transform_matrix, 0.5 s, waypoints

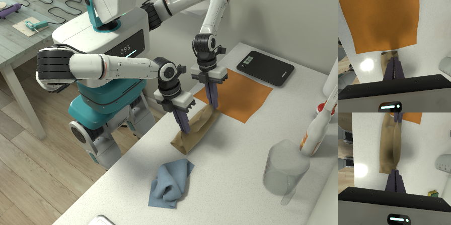R 455 -43 1005, 27 9 -96, 96 1 27, 2. L 448 148 964, 28 -6 -96, 96 5 28, 4. Base. Camera 864 -595 1837, -44 51 -74, 77 64 -3
right matrix: -0.037 0.963 0.265 0.455 0.995 0.012 0.094 -0.043 0.088 0.268 -0.959 1.005; gripper: 0.002
left matrix: -0.033 0.959 0.282 0.448 0.997 0.051 -0.057 0.148 -0.069 0.279 -0.958 0.964; gripper: 0.004
base: 0.000 0.000 0.000

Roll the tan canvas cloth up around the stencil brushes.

right matrix: -0.038 0.940 0.340 0.425 0.995 0.005 0.096 -0.045 0.089 0.342 -0.936 0.990; gripper: 0.000
left matrix: -0.037 0.943 0.332 0.435 0.997 0.059 -0.056 0.148 -0.072 0.329 -0.942 0.962; gripper: 0.002
